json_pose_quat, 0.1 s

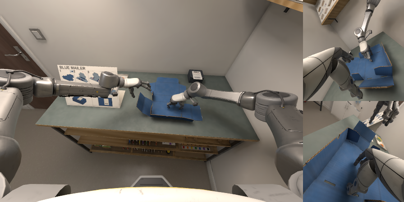R 625 -174 15, 0 0 -100, 20 98 0, 42, tips 12 11 130, 16 91 132, 7 47 80, -11 44 71. L 648 67 157, 12 -36 -93, -28 88 -38, 104, tips 9 9 133, 25 -112 135, 7 -112 135, -11 -43 71. Base. Head 0 50. Camera 128 0 702, 64 0 -77, 0 -100 0
{"right": {"position": [0.625, -0.174, 0.015], "rotation": [0.001, 0.099, 0.995, -0.001], "gripper": 0.042, "thumb": [0.012, 0.011, 0.130], "index": [0.016, 0.091, 0.132], "middle": [0.007, 0.047, 0.080], "ring": [-0.011, 0.044, 0.071]}, "left": {"position": [0.648, 0.067, 0.157], "rotation": [0.032, -0.152, 0.969, -0.190], "gripper": 0.104, "thumb": [0.009, 0.009, 0.133], "index": [0.025, -0.112, 0.135], "middle": [0.007, -0.112, 0.135], "ring": [-0.011, -0.043, 0.071]}, "base": [0.000, 0.000, 0.000], "head": [0.000, 0.880]}

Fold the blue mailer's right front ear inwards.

{"right": {"position": [0.623, -0.175, 0.002], "rotation": [-0.001, 0.096, 0.995, -0.004], "gripper": 0.044, "thumb": [0.012, 0.012, 0.128], "index": [0.016, 0.092, 0.131], "middle": [0.007, 0.048, 0.080], "ring": [-0.011, 0.043, 0.071]}, "left": {"position": [0.649, 0.064, 0.156], "rotation": [0.031, -0.152, 0.969, -0.190], "gripper": 0.100, "thumb": [0.010, 0.005, 0.134], "index": [0.025, -0.107, 0.136], "middle": [0.007, -0.107, 0.136], "ring": [-0.011, -0.043, 0.072]}}
